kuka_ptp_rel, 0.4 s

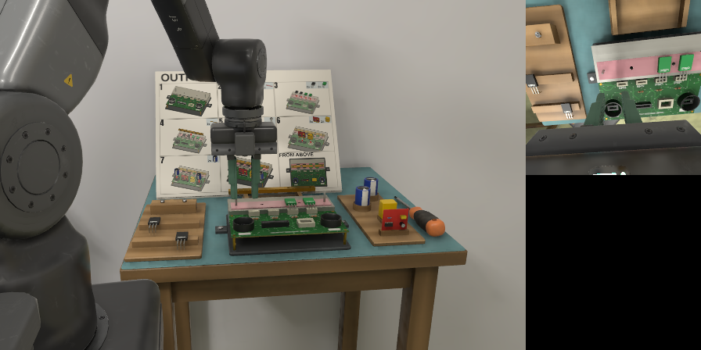R joints 29 41 98 0 41 -24, 416 -274 84, 0 0 -100, -9 -100 0, 26. Torso joints 455. Base. Camera -345 -162 360, 94 -18 -30, -19 -98 0

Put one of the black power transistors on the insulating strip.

PTP_REL {A1 -9.32, A2 -3.59, A3 12.09, A4 -0.38, A5 -8.58, A6 10.15}
